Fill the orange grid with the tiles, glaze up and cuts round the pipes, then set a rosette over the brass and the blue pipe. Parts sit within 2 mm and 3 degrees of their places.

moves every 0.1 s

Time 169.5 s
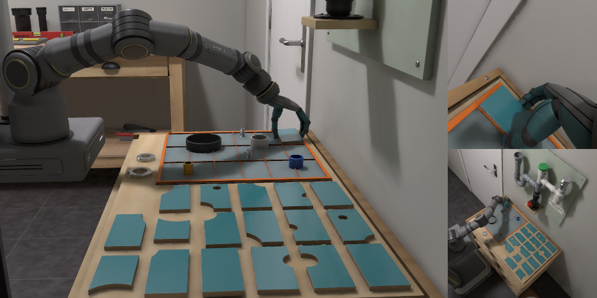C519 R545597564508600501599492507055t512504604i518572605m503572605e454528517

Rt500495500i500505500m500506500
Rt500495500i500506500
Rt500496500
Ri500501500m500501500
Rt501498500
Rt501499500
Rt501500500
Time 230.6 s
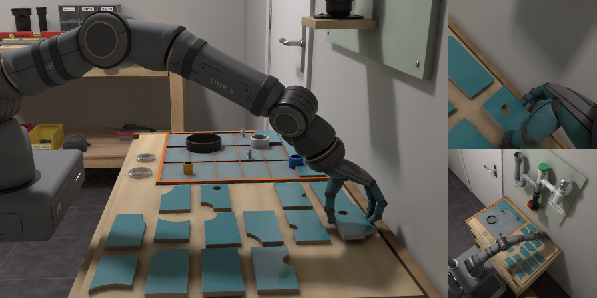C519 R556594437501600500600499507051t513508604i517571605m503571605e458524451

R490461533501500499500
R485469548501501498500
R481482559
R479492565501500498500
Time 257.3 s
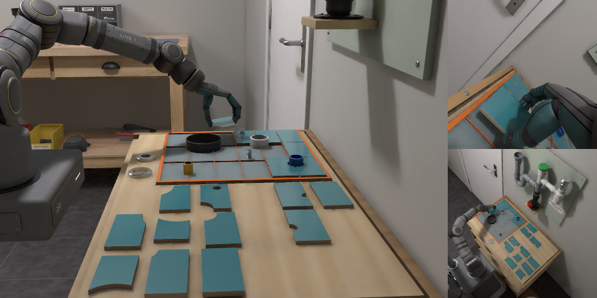C519 R501587561518598497598482508051t512506604i518569605m503570605e403522520

R501506500501502500500
R501512500501502500500
R501516499
R501518499
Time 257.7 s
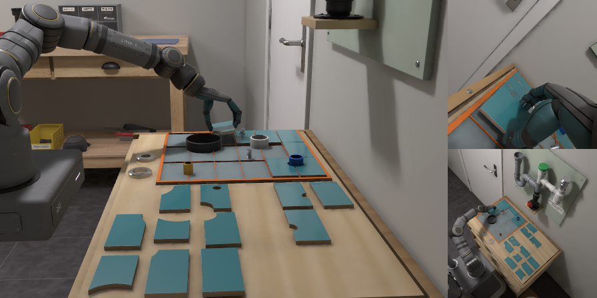C519 R501591562518598497598482505051t512506604i518569605m503570605e403524520

R501516498
R501512499
R501507499
R501503501
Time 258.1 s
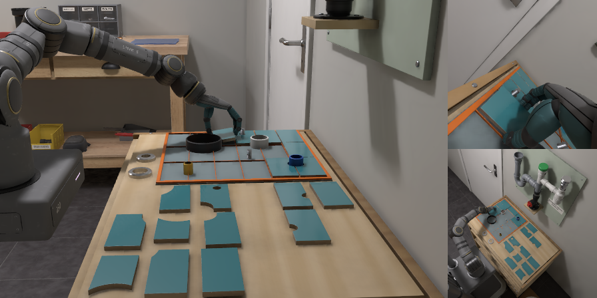C519 R502595561518598497598482505051t512506604i518569605m503570605e403527521

R500501502501500500500
R500501501503500501500
R500502500505500501500
R499502498504500502500
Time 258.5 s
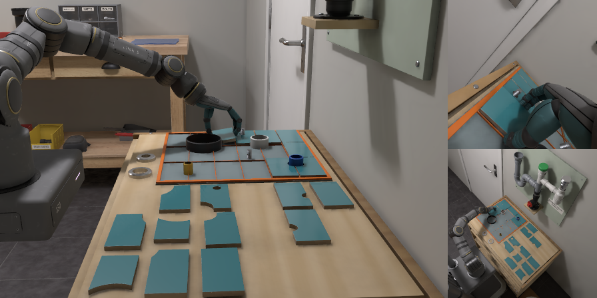C519 R501596562517599501598483505051t511506604i518569605m503570605e404527521

R497502498503500503500t502514499i500492499m500495499
Rt501505500i500497500m500498500
Rt500499500i500501500m500501500
Rt499498500m500501500
Rt499497500i500501500m500501500
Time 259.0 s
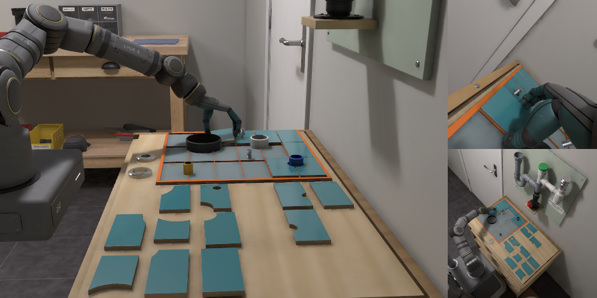C519 R501596562514599502599485505054t512506604i518572605m503572605e405525520

Rt500497500i500501500m500502500
Rt500495500i500503500m500503500
Rt500495500
Rt500494500
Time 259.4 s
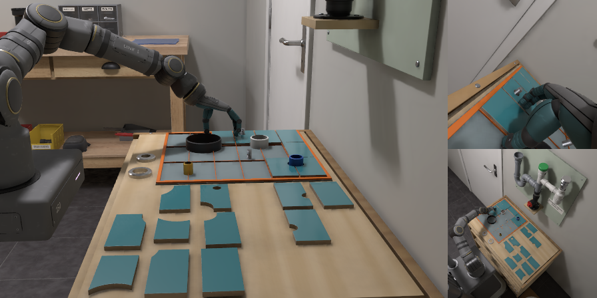C519 R501596562514599502599486505061t511501604i518575605m503576605e405525520

R500500499
hold
Rt499497499
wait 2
Rt499499500
hold
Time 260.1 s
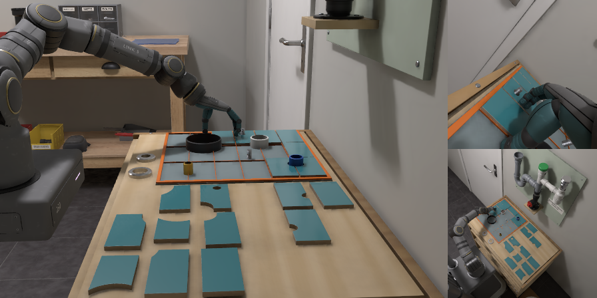C519 R500596562514599502599486505064t511499604i518575605m503576605e404525520

hold
R501488499t502504501i500499500m501499500
R501475497t502509501i500496500m501498500
R501467486500500500500t502514501i500493500m500496500
R500469472t501501500i500502500m500501500
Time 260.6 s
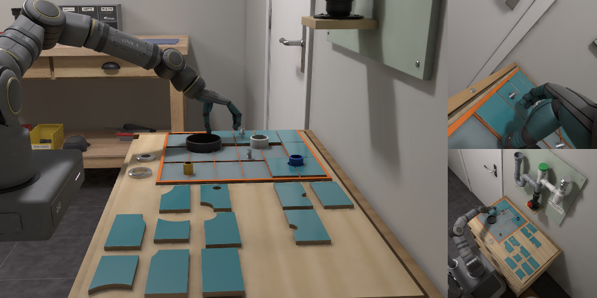C519 R501590561515599502599485505053t513507605i518571605m504574605e404521519

R500478452500500502500
R500487438
R501494428499500503500
R500498426
